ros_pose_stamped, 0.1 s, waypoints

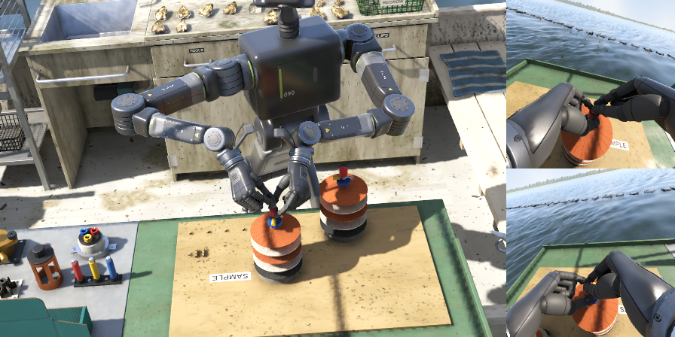R 485 -266 270, 34 62 -71, 87 -49 0, 0, tips 15 39 125, 17 51 125, 7 43 75, -10 40 66, -22 39 60. L 483 -255 241, 8 -74 -67, -99 -10 0, 8, tips 16 -32 125, 16 -65 126, 6 -45 63, -10 -43 56, -22 -42 51. Base. Camera 1807 -693 1538, -74 22 -64, 34 94 -8
right_pose: {position: {x: 0.4854, y: -0.2656, z: 0.2701}, orientation: {x: -0.797, y: -0.467, z: -0.329, w: 0.195}}
right_gripper: {position: 0.0000}
right_thumb: {thumb_x: 0.0150, thumb_y: 0.0388, thumb_z: 0.1253}
right_index: {index_x: 0.0171, index_y: 0.0506, index_z: 0.1254}
right_middle: {middle_x: 0.0067, middle_y: 0.0433, middle_z: 0.0745}
right_ring: {ring_x: -0.0097, ring_y: 0.0404, ring_z: 0.0656}
right_little: {little_x: -0.0217, little_y: 0.0390, little_z: 0.0597}
left_pose: {position: {x: 0.4833, y: -0.2551, z: 0.2408}, orientation: {x: 0.678, y: -0.614, z: 0.301, w: 0.270}}
left_gripper: {position: 0.0083}
left_thumb: {thumb_x: 0.0158, thumb_y: -0.0317, thumb_z: 0.1247}
left_index: {index_x: 0.0158, index_y: -0.0654, index_z: 0.1256}
left_middle: {middle_x: 0.0061, middle_y: -0.0447, middle_z: 0.0626}
left_ring: {ring_x: -0.0104, ring_y: -0.0431, ring_z: 0.0557}
left_little: {little_x: -0.0220, little_y: -0.0420, little_z: 0.0510}
base: {forward: 0.0000, left: 0.0000, turn_left: 0.000}

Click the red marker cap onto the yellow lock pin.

right_pose: {position: {x: 0.4851, y: -0.2654, z: 0.2628}, orientation: {x: -0.796, y: -0.472, z: -0.327, w: 0.191}}
right_gripper: {position: 0.0004}
right_thumb: {thumb_x: 0.0151, thumb_y: 0.0414, thumb_z: 0.1245}
right_index: {index_x: 0.0171, index_y: 0.0482, index_z: 0.1253}
right_middle: {middle_x: 0.0066, middle_y: 0.0433, middle_z: 0.0739}
right_ring: {ring_x: -0.0098, ring_y: 0.0404, ring_z: 0.0654}
right_little: {little_x: -0.0215, little_y: 0.0390, little_z: 0.0598}
left_pose: {position: {x: 0.4827, y: -0.2553, z: 0.2414}, orientation: {x: 0.682, y: -0.610, z: 0.300, w: 0.270}}
left_gripper: {position: 0.0000}
left_thumb: {thumb_x: 0.0170, thumb_y: -0.0438, thumb_z: 0.1214}
left_index: {index_x: 0.0170, index_y: -0.0540, index_z: 0.1223}
left_middle: {middle_x: 0.0061, middle_y: -0.0448, middle_z: 0.0627}
left_ring: {ring_x: -0.0106, ring_y: -0.0435, ring_z: 0.0555}
left_little: {little_x: -0.0213, little_y: -0.0411, little_z: 0.0515}
base: {forward: 0.0001, left: 0.0002, turn_left: 0.000}
